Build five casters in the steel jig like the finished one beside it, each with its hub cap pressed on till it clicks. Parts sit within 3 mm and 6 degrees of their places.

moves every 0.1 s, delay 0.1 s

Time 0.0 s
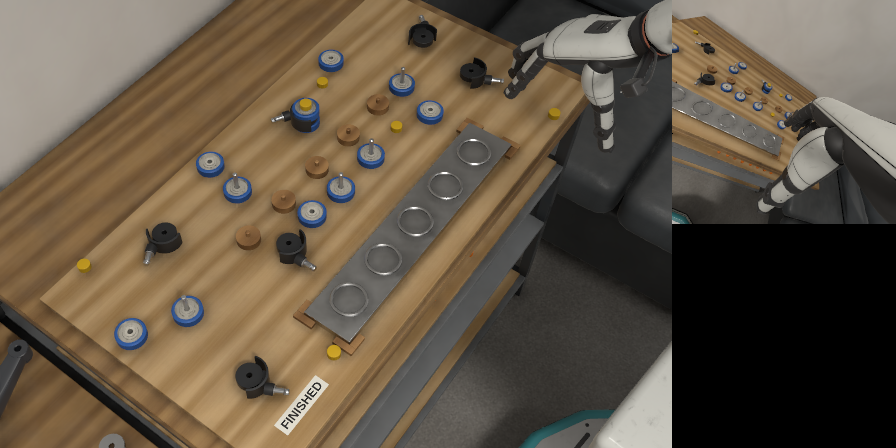C555 R584733463500600500429500570136t521485675i530648677m506649678r482650673l460647646e644637351

hold
B504502500
B515507500
R499500500 B529514500
B541520500
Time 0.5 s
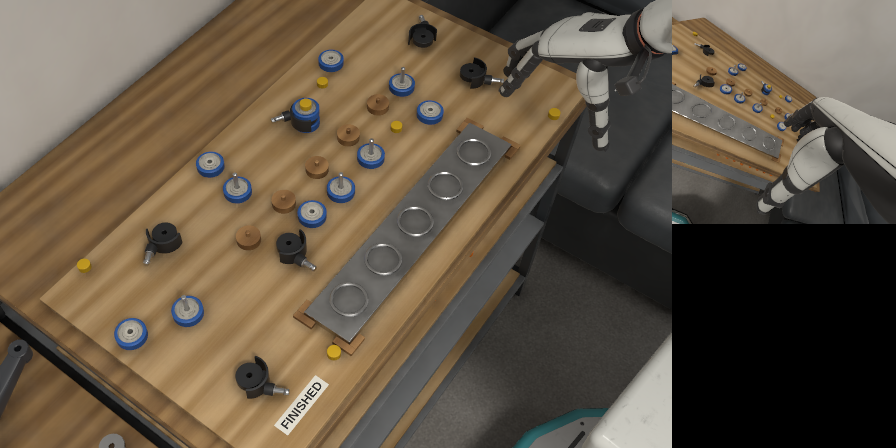C555 R578733465499600500429500570136t521484675i530648677m506649678r482650673l460647646e638637353

B548524500
B550525500
B546522500
B538518500
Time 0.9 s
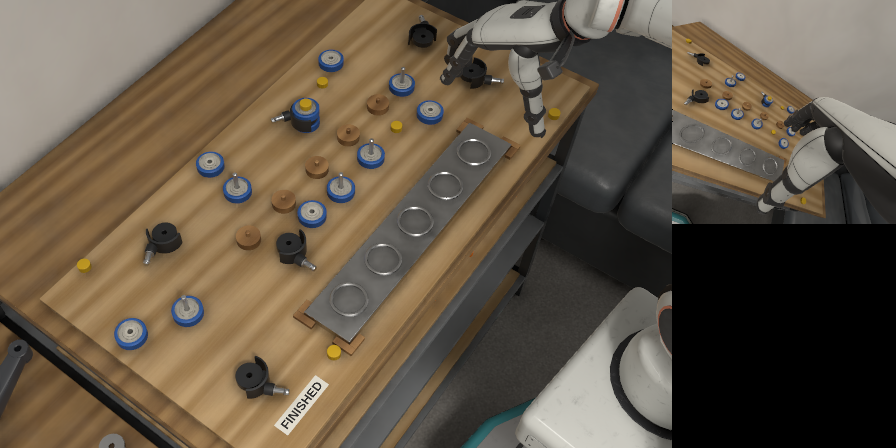C555 R555733473500600500429500570136t521484675i530648677m506649678r482650673l460647646e615637361

B525513500
B512506500
hold
hold
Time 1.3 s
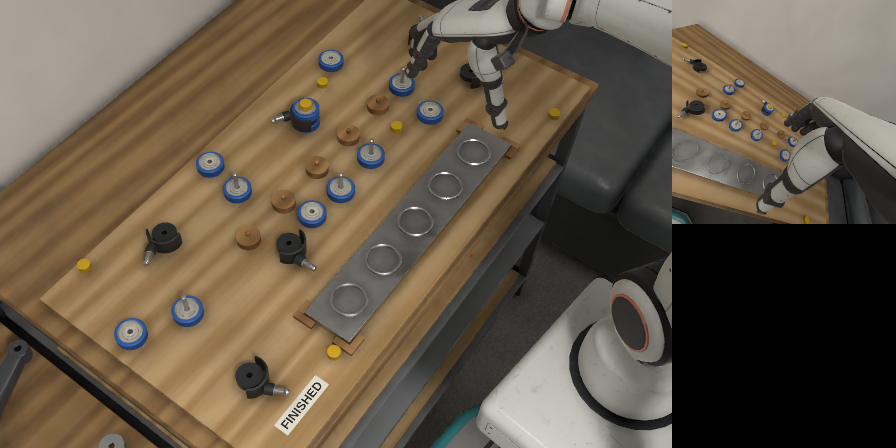C555 R548733475500600500429500570136t521484675i530648677m506649678r482650673l460647646e608637363

hold
hold
hold
hold
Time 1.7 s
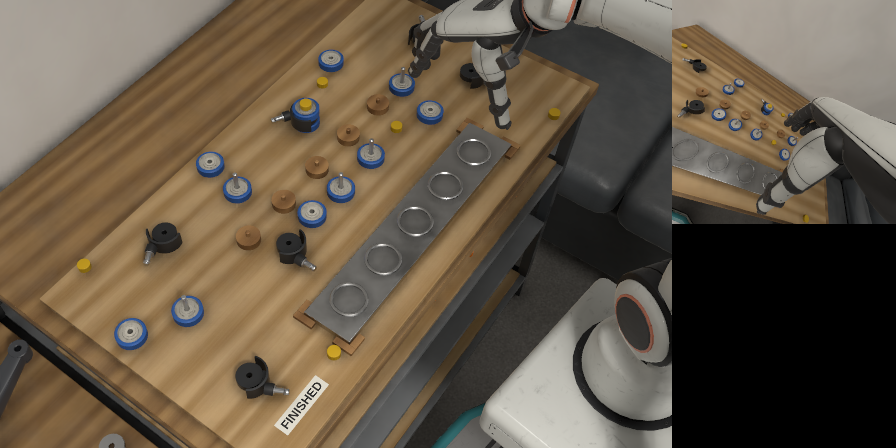C555 R548733475500600500429500570136t521484675i530648677m506649678r482650673l460647646e608637363

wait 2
Ri501500500m501500500r500478502l501493503
Ri503500500m502500500r500439488l503462509
Ri503500500m503500500r503414448l509420487
Rr503437427l509420448
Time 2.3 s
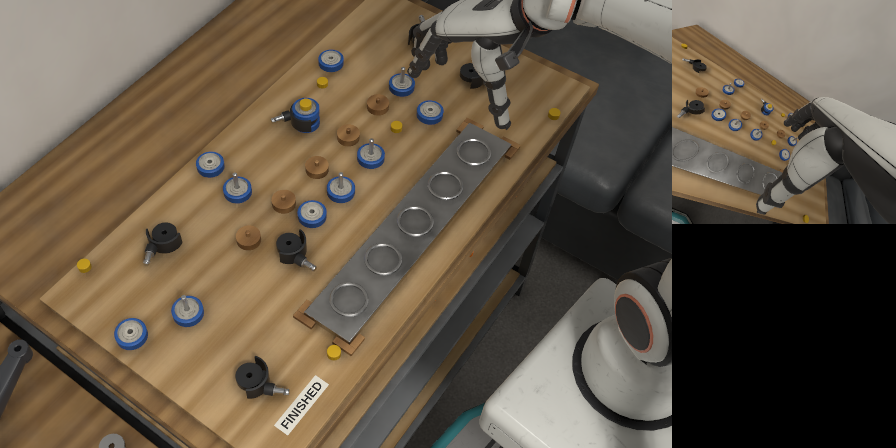C555 R548733475500600500429500570136t521485675i532648677m507649678r482600666l462618654e608637363

Rr502475445l505456436
Rr501497478
hold
Rt500501500i501496501m500498500r501502494l501502494
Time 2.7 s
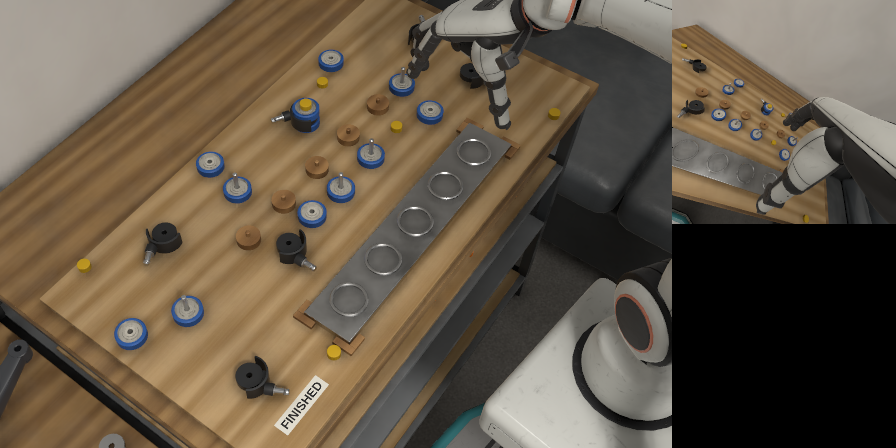C555 R548733475500600500429500570136t521484675i533648677m509649678r486555599l469554589e608637363

R499500504t500507501i501490501m500493500
R498501509500499500500t500512501i500486501m500488500r500501496
R495502519500497500500t500515501i500489500m500488500
R492503530500496500500t500513500i500489500m500488500
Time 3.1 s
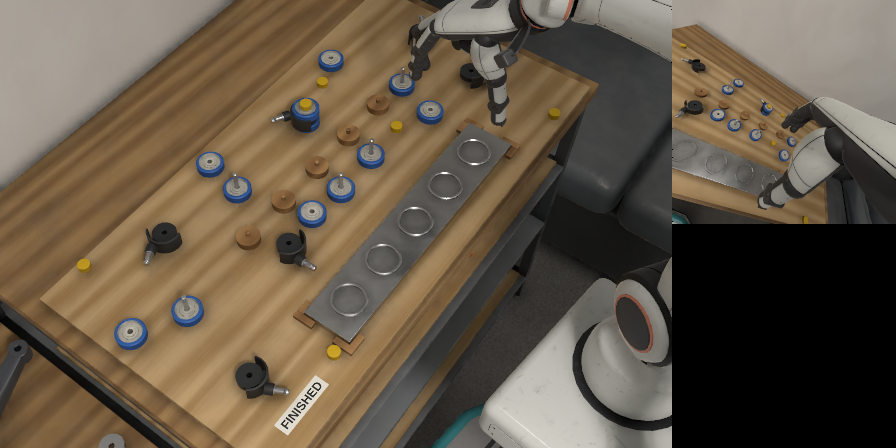C555 R547734480500600500427500569117t522497677i533633678m509637678r486557594l470556585e606636368

R489505541500495500500t500512500i500490500m500488500
R487506550501494501500t500513500i500489500m500488500
R485506555501494501500t500513500i500490500m500488500
R485506556501494501500t500511500i500489500m500488500
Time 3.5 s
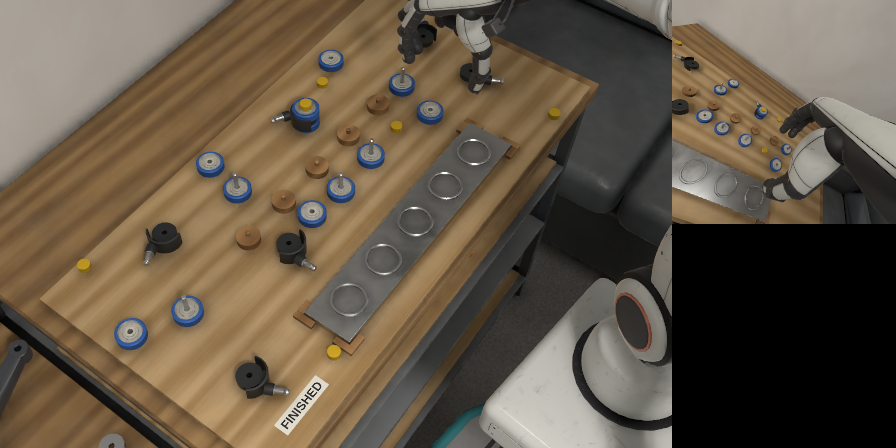C555 R542736497500600499422501563089t522512677i534621678m509623678r486557594l470556585e599638391

R485506556501494501500t500510500i500489500m500488500
R485506556502494501500t500502500i500500499m500494500
R486505551502494501500t500508499i500496499m500496499r500500498l500500498
R488505545502495501500t500499500i500498500m500499500r499500500l500500499
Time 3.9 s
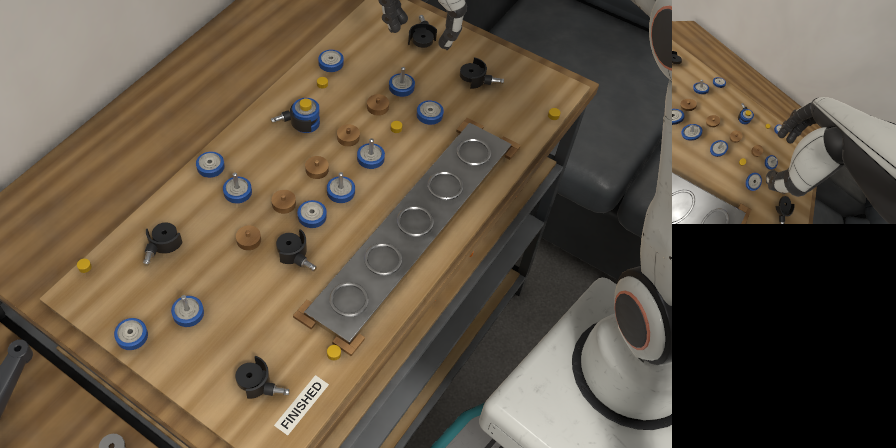C555 R534740525501600498416501554068t522522676i534612678m509611678r486557593l470556584e592647416

R490503537502496501500t500503500i500496500m500496500r500500501
R493502528502497501500t500507500i500497500m500496500r500501500
R495500520502498501500t502527495i499488498m500488497r500501496l501500497
R497500512t500501500i500498500m500499500r500500501l500500501
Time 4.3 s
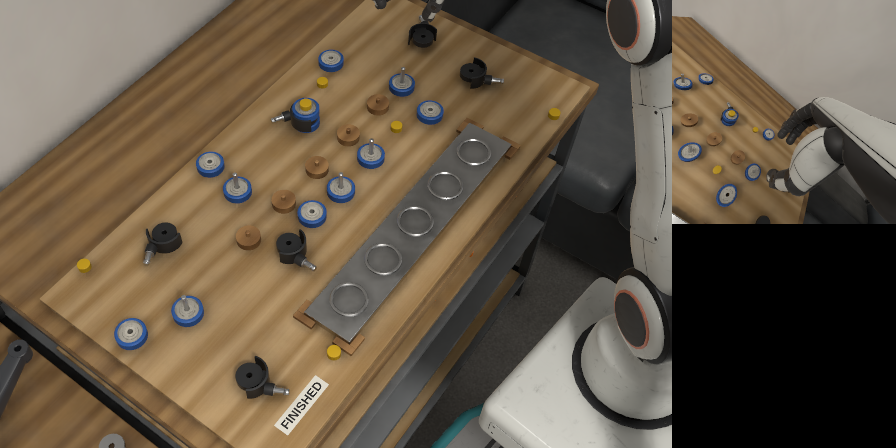C555 R531741538500600499413501550056t522529676i534607678m509606677r486557593l470556584e589655429

R498499505t499492501r500499502
R500499500501500500500r500500502
R500498499
Rl501500500
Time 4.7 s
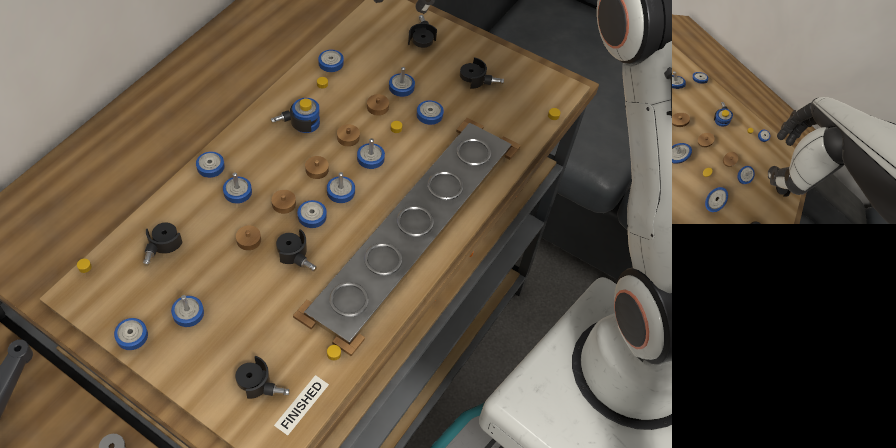C555 R530741540500600500413500549058t521527676i533606678m509606678r486557594l469556585e589656430

R500499499
R500502499
R500508499e500509501
R501515498e500518501
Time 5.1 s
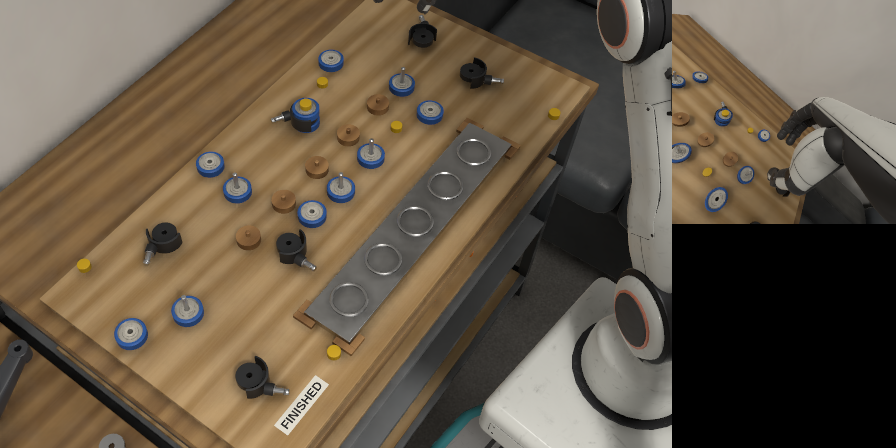C555 R530742540500600500413500549058t521527676i533606678m509606678r486557594l470556585e589658430

R501521498e500522501
R500524499e500522502
R500524499e500522502
R500521499e500521501
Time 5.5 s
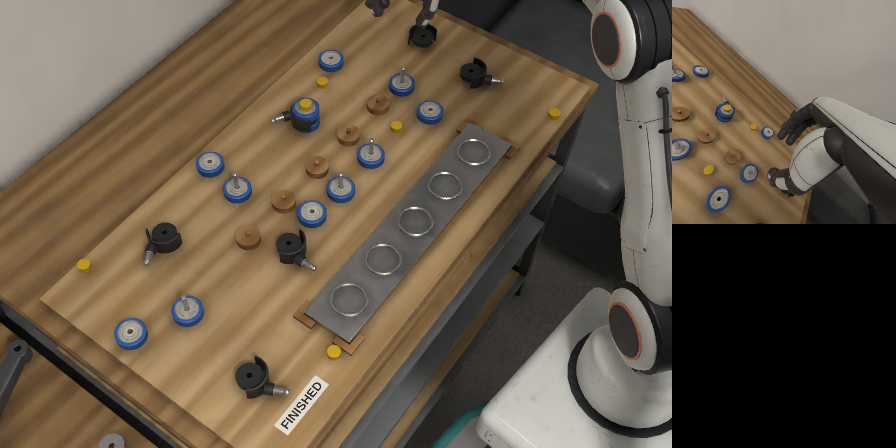C555 R530753540500600500413500549058t521527676i533606678m509606678r486557594l470556585e589667431

R501518499e500520501
R501518499e500520501
R501519499e500521501
R500520499e500522501
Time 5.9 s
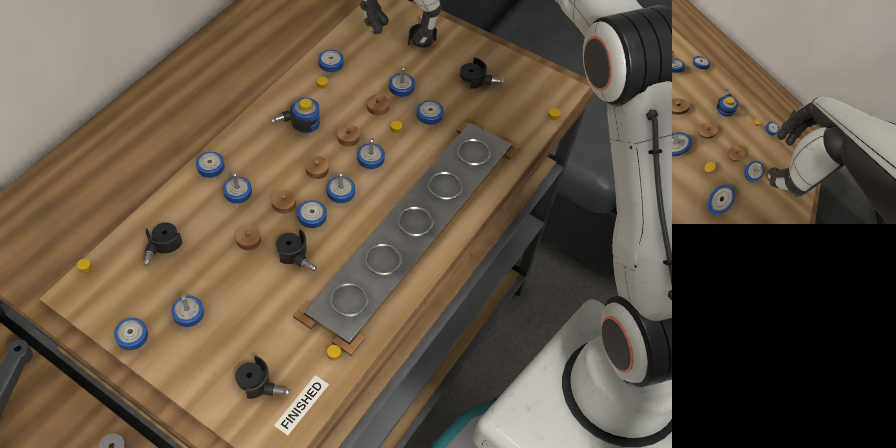C555 R530763540500600500413500549058t521527676i533606678m509606678r486557594l470556585e589676431

R500520499e500522501
R500520499e500521501
R501518499e500520500
R501512499e500519499
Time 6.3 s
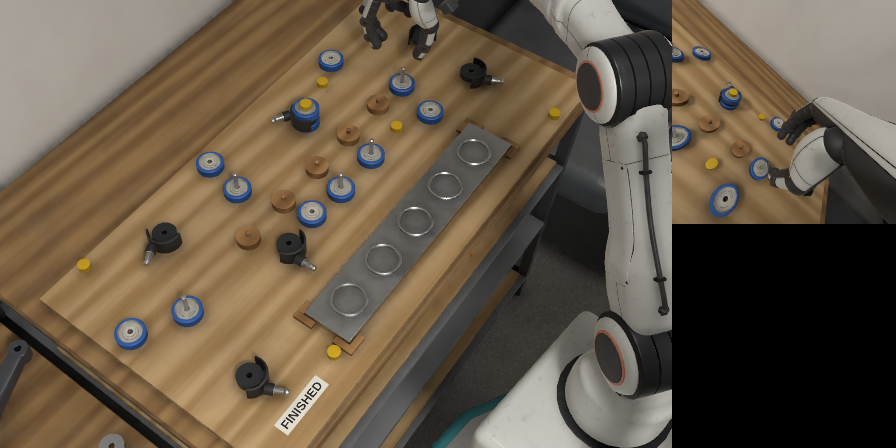C555 R530771540500600500413500549058t521527676i533606678m509606678r486557594l470556585e589686431

R500504499e500512500
hold
hold
hold
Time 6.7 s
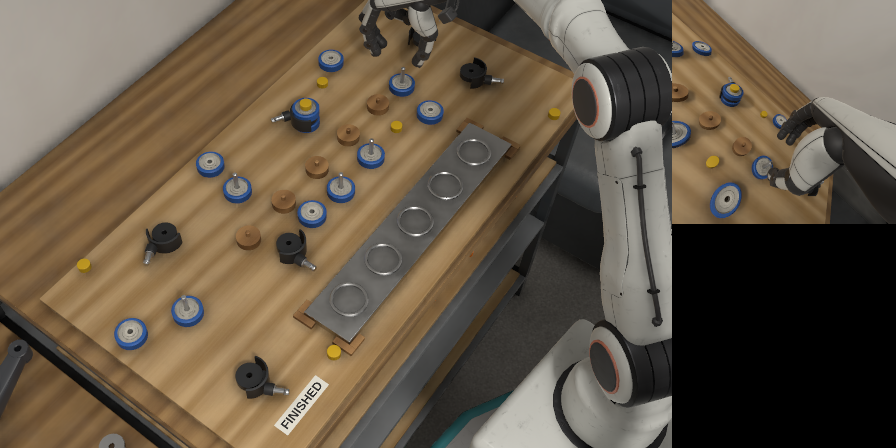C555 R530773540500600500413500549058t521527676i533606678m509606678r486557594l470556585e589688430

hold
R503503498
R505508496
R507515495
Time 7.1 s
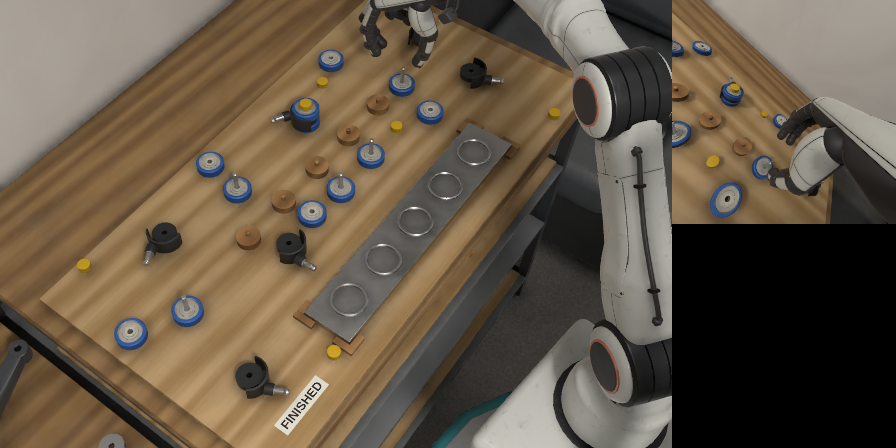C555 R531775540500600500413500549058t521527676i533606678m509606678r486557594l470556585e589688430

R507521495500499500500
R505524496
R502522498t500503500i500498500m500498500
R501519499t500505500i500496500m500496500
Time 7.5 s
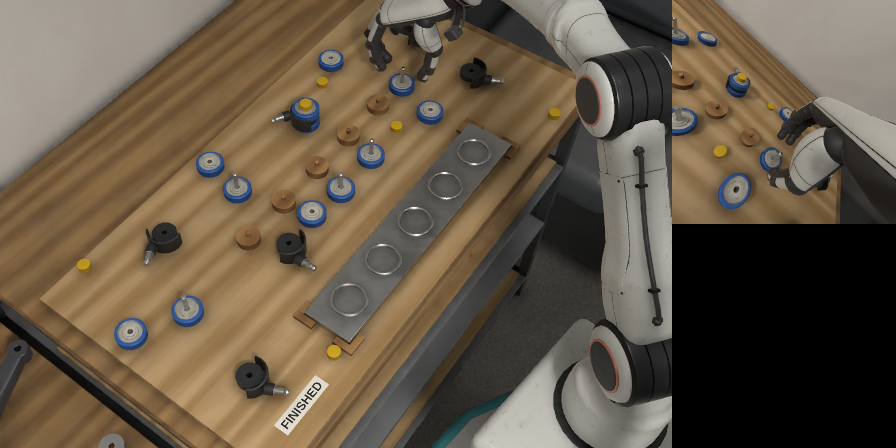C555 R533784538500600500413500548058t521527676i534606678m509606678r486557594l470556585e589689431

R501515499m500496500
R500509499t500504500i500496500m500496500
R500505499t500503500i500496500m500496500
Rt500503500i500496500m500496500
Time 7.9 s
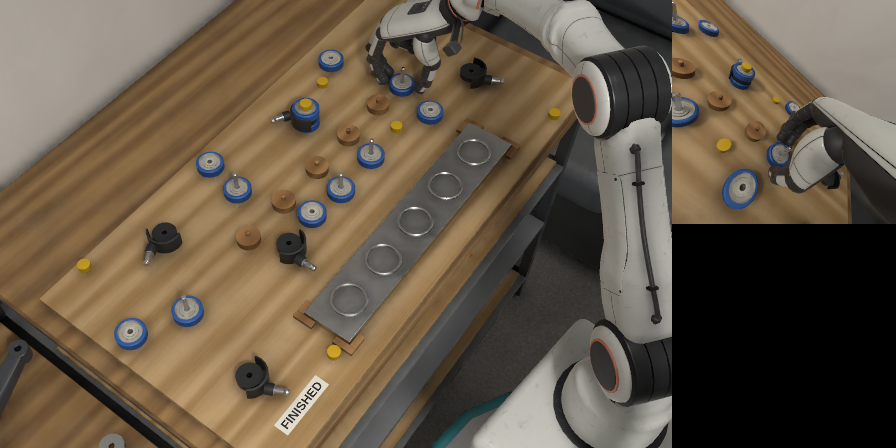C555 R533790538500600500413500548046t521532676i533600678m509600678r486557594l470556585e589690432

Rt500504500i500496500m500496500
Rt500502500i500501500m500499500
Rt501507499i500498500m500498499r500500497l500500498
Rt501513497i499495499m500495498r500500496l501500496
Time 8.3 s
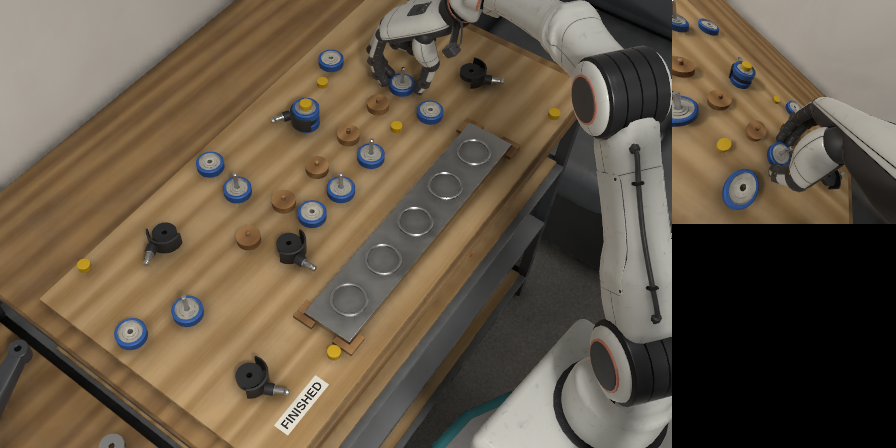C555 R533790538500600500413500548044t521534677i534599678m509599678r486557592l470556583e589690432

Rt501514497i499493499m500494498r500500496
Rt501514497i499492498m500492498r500500496l501501496
Rr500500496l501501496
Rr500501496
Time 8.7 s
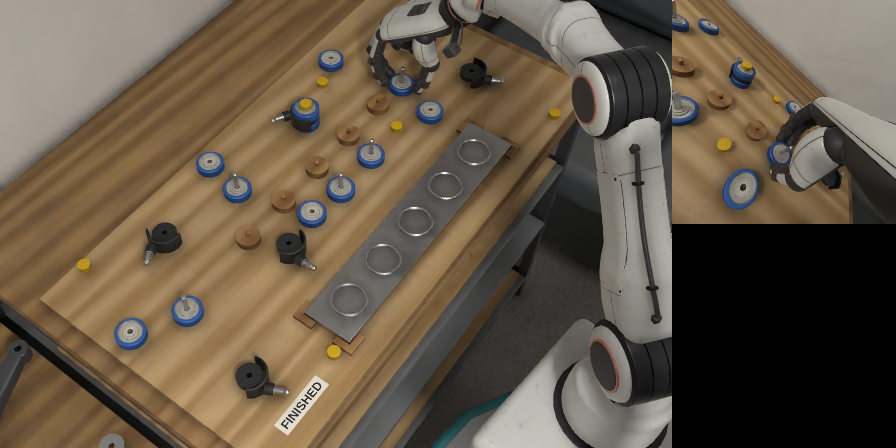C555 R533790538500600500413500548042t522535676i534598678m509598678r486557588l470557579e589690432

Rr500501496l500501497
hold
R501498498r499501496l500501497
hold
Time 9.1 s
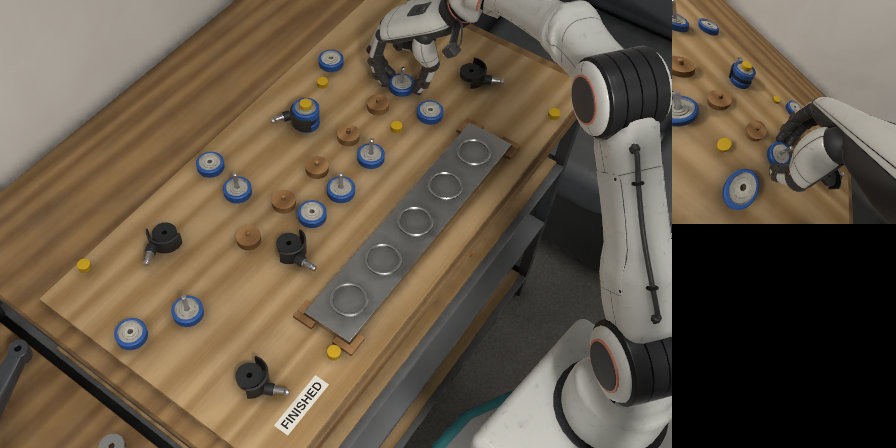C555 R533790538500600500413500548042t522535676i534598678m509598678r486558583l470558575e589690432

Rr499501497l500501497
hold
Rr500502498
R500496499
R501490498
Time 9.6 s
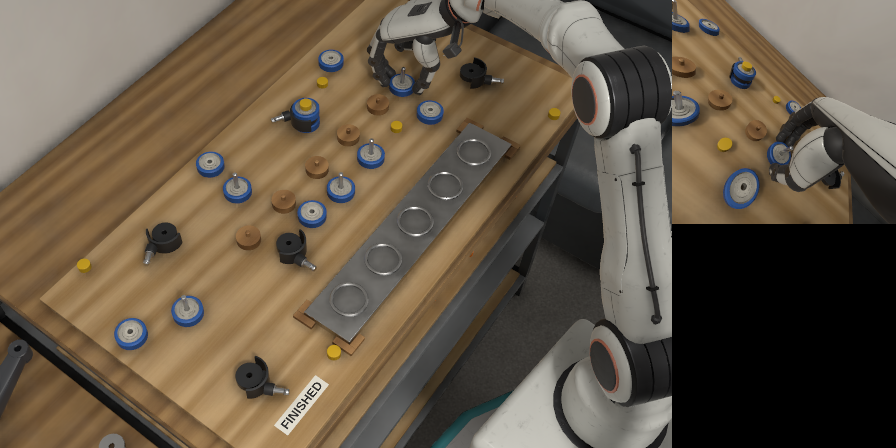C555 R533790538500600500413500548042t522535676i534598678m509598678r486559580l469559572e589690432

R504481495500499500500
R507469490500497500500
R513465481500494500500
R522467470500491500500
